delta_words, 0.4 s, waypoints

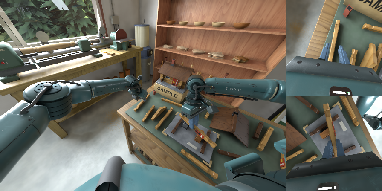R 242 404 260, 17 94 -29, -86 0 -50, 14. L -6 442 491, 25 88 40, 85 0 -53, 29. Base. Camera 500, 0 64 77, 100 0 0

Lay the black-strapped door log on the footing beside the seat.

R left 24 down 21 near 21 ccw 15 close 5 B500500500
